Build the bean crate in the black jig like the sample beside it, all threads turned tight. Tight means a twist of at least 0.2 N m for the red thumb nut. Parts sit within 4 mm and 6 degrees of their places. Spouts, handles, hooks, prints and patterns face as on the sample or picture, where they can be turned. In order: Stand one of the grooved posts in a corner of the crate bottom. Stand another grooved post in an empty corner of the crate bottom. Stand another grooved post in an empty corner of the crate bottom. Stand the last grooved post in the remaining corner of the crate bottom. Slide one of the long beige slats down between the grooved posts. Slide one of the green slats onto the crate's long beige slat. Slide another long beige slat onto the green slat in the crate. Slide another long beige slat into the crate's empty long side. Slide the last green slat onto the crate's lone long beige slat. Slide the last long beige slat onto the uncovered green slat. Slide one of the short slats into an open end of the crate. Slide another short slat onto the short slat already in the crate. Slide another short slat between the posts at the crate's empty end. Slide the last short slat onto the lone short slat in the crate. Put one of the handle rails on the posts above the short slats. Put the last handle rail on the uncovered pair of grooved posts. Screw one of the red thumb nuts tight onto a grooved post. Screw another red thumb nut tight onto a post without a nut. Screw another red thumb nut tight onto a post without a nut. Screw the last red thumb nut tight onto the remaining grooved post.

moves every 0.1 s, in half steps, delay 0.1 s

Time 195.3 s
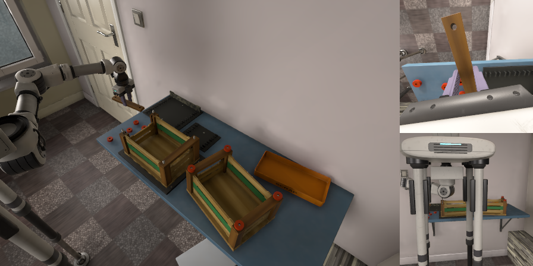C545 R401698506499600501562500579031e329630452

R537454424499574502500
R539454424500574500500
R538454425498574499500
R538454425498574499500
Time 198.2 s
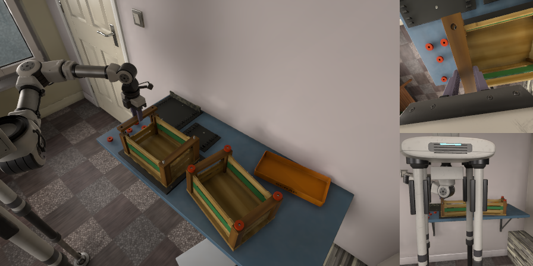C545 R427681455500600501576501435031e337623453

R501514498
R503514497
R501514498
R499508502
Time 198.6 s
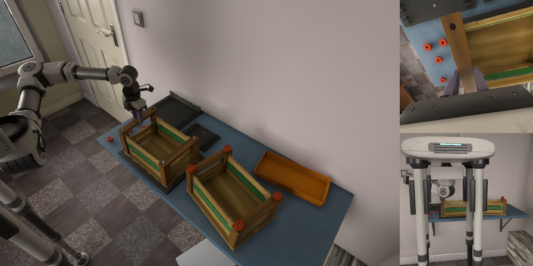C545 R427683454499600500576501435031e338624454

R495502503
R499500504
R503502505
R503504503
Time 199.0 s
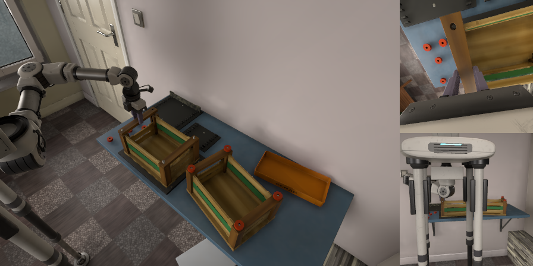C545 R427684455499600500575501434031e338624454

R502506501
hold
hold
hold
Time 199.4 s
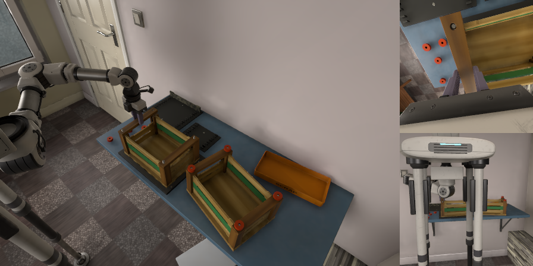C545 R427685455500600500576501435031e337625454

R502508501
R502512501
R502516501
R500518503
hold
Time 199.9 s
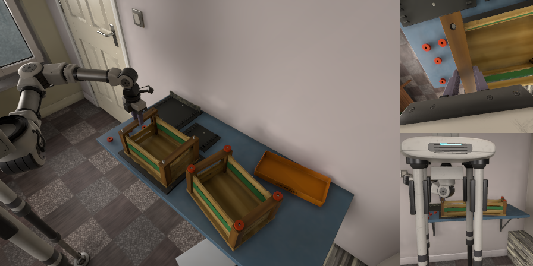C545 R427685455500600501576500435031e337625454

hold
R500514500
R500508500500500500500
hold
R501508498
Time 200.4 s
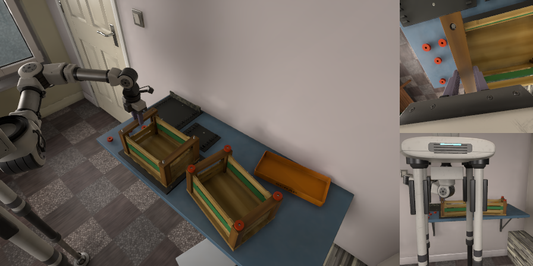C545 R427685455500600501576500435031e337625454

hold
hold
hold
hold
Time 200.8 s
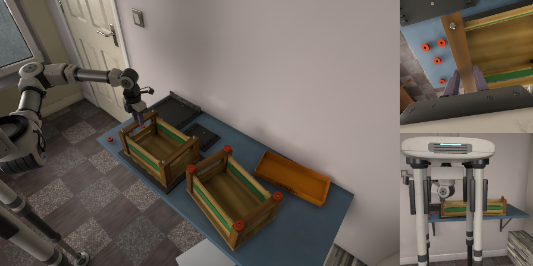C545 R427686454500600500576500435031e337625454

hold
hold
R499504502
R499506502
R500506500
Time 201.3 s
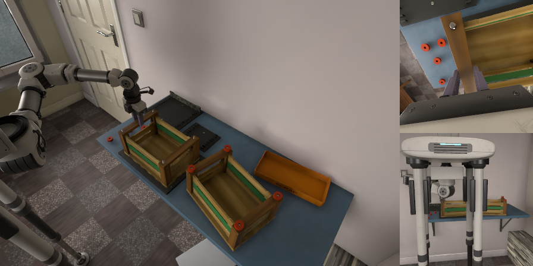C545 R427686454500600500576500435031e337625454

R502506501
hold
R500502500
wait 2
R500502500501500498513
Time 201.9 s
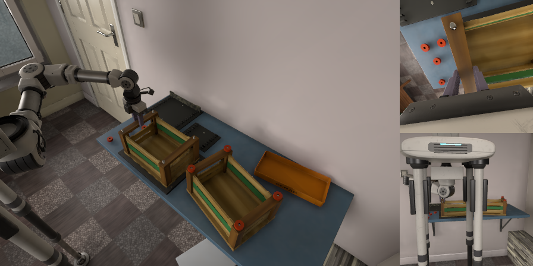C545 R427687454500600500576500435031e337626454

hold
hold
hold
hold
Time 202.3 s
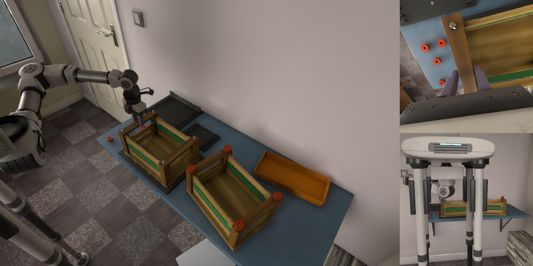C545 R427687454500600501576500435044e337626454

hold
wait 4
R502500501
hold
hold
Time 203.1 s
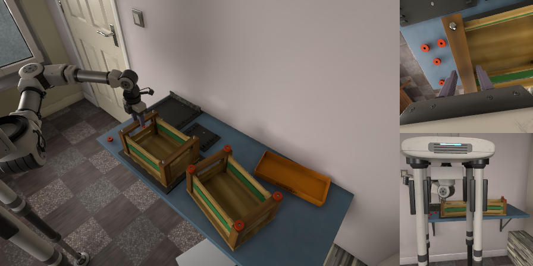C545 R427687455500600501576500435044e337626454

hold
R500484500500500500503
R499468502
R491468521500494500500
R479480545499482502500
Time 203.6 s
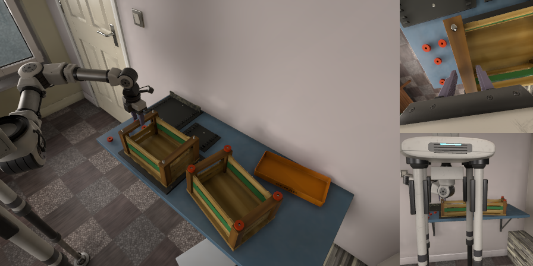C545 R427683455500600501576500435047e336624453

R467500571499462502500
R459516591500444500500
R456528598501436498500e475518495
R457538597500434500500
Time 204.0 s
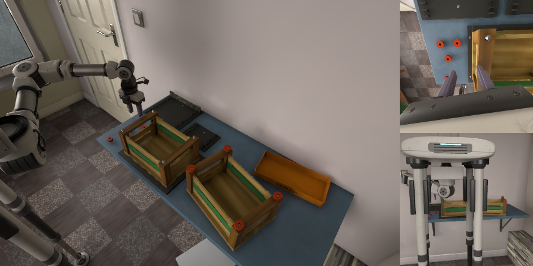C545 R420684471500600500592500461047e331625452

R462554588500432500500
R466570576502434501500
R474584557502436501500
R482590537502442501500
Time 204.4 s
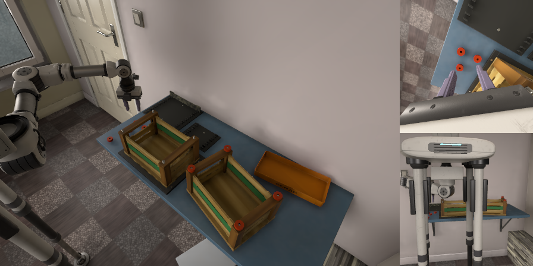C545 R412696488499600500600501508047e330631453

R491576521502462501500
R496552507501482498500
R500526500501494498500
hold
